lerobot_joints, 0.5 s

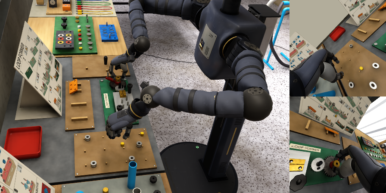R joints 87 33 -106 119 46 -92 118, 489 -122 56, 0 1 -100, 89 -45 0, 18, tips 16 28 124, 24 61 125, 5 61 125, -10 43 56, -22 42 50. L joints 107 69 -119 107 71 -44 36, 555 334 111, 0 0 -100, -98 19 1, 19, tips 15 -23 124, 15 -71 126, 6 -44 74, -10 -41 66, -22 -39 60. Torso joints 709. Base. Camera 684 1109 890, -21 -77 -60, -97 21 8
{"right_j1.pos": 87.3, "right_j2.pos": 33.3, "right_j3.pos": -106.2, "right_j4.pos": 119.2, "right_j5.pos": 45.6, "right_j6.pos": -91.9, "right_j7.pos": 118.3, "right_grip.pos": 19, "right_thumb_x.pos": 15.8, "right_thumb_y.pos": 28.1, "right_thumb_z.pos": 124.0, "right_index_x.pos": 23.8, "right_index_y.pos": 61.4, "right_index_z.pos": 125.3, "right_middle_x.pos": 5.4, "right_middle_y.pos": 61.1, "right_middle_z.pos": 125.0, "right_ring_x.pos": -10.0, "right_ring_y.pos": 42.9, "right_ring_z.pos": 55.6, "right_little_x.pos": -22.0, "right_little_y.pos": 41.9, "right_little_z.pos": 50.5, "left_j1.pos": 107.5, "left_j2.pos": 69.2, "left_j3.pos": -119.1, "left_j4.pos": 107.0, "left_j5.pos": 70.7, "left_j6.pos": -44.2, "left_j7.pos": 36.3, "left_grip.pos": 20, "left_thumb_x.pos": 15.2, "left_thumb_y.pos": -22.8, "left_thumb_z.pos": 124.0, "left_index_x.pos": 15.2, "left_index_y.pos": -70.6, "left_index_z.pos": 125.6, "left_middle_x.pos": 6.3, "left_middle_y.pos": -43.5, "left_middle_z.pos": 74.3, "left_ring_x.pos": -9.7, "left_ring_y.pos": -40.5, "left_ring_z.pos": 66.2, "left_little_x.pos": -21.5, "left_little_y.pos": -39.3, "left_little_z.pos": 59.7, "t1.pos": 709.5, "forward.pos": 0.0, "left.pos": 0.0, "turn_left.pos": 0.0}

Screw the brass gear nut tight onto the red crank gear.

{"right_j1.pos": 90.6, "right_j2.pos": 20.4, "right_j3.pos": -108.0, "right_j4.pos": 103.9, "right_j5.pos": 69.7, "right_j6.pos": -105.8, "right_j7.pos": 153.0, "right_grip.pos": 3, "right_thumb_x.pos": 17.9, "right_thumb_y.pos": 58.1, "right_thumb_z.pos": 112.0, "right_index_x.pos": 20.8, "right_index_y.pos": 44.4, "right_index_z.pos": 118.6, "right_middle_x.pos": 5.3, "right_middle_y.pos": 47.8, "right_middle_z.pos": 118.7, "right_ring_x.pos": -10.1, "right_ring_y.pos": 43.2, "right_ring_z.pos": 55.5, "right_little_x.pos": -21.3, "right_little_y.pos": 41.0, "right_little_z.pos": 50.9, "left_j1.pos": 107.7, "left_j2.pos": 69.3, "left_j3.pos": -119.0, "left_j4.pos": 107.2, "left_j5.pos": 70.9, "left_j6.pos": -44.5, "left_j7.pos": 36.3, "left_grip.pos": 20, "left_thumb_x.pos": 15.3, "left_thumb_y.pos": -22.6, "left_thumb_z.pos": 124.0, "left_index_x.pos": 15.3, "left_index_y.pos": -70.7, "left_index_z.pos": 125.3, "left_middle_x.pos": 6.2, "left_middle_y.pos": -43.6, "left_middle_z.pos": 74.0, "left_ring_x.pos": -9.8, "left_ring_y.pos": -40.1, "left_ring_z.pos": 66.0, "left_little_x.pos": -21.4, "left_little_y.pos": -39.4, "left_little_z.pos": 59.7, "t1.pos": 707.9, "forward.pos": 0.0, "left.pos": 0.0, "turn_left.pos": 0.0}
